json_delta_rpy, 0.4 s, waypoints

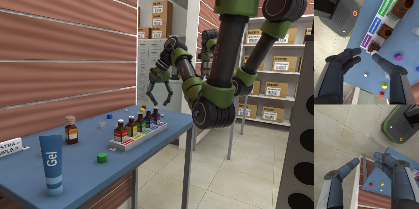R 501 -375 998, -5 5 -100, -70 71 7, 33, tips 0 -25 146, 12 24 146, -12 24 146. L 428 101 907, -6 -4 -100, 81 58 -8, 24, tips 0 21 145, 12 -21 146, -12 -20 147. Base. Camera -155 765 1091, 66 -72 -22, -73 -68 4

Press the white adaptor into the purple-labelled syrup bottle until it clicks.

{"right": {"position": {"x": 0.0, "y": -0.2, "z": 0.0}, "thumb": {"thumb_x": 0.0, "thumb_y": -0.3, "thumb_z": 0.1}, "index": {"index_x": 0.0, "index_y": 0.4, "index_z": 0.1}, "middle": {"middle_x": 0.0, "middle_y": 0.3, "middle_z": 0.1}}, "left": {"position": {"x": -0.3, "y": -0.8, "z": -22.2}, "rotation": {"roll": 0.0, "pitch": 0.3, "yaw": 0.0}, "grip": 0.20, "thumb": {"thumb_x": 0.0, "thumb_y": 0.1, "thumb_z": 0.0}, "index": {"index_x": 0.0, "index_y": 0.6, "index_z": 0.0}, "middle": {"middle_x": 0.0, "middle_y": -0.9, "middle_z": 0.0}}, "base": {"forward": -0.4, "left": 0.0, "turn_left": 0.0}}
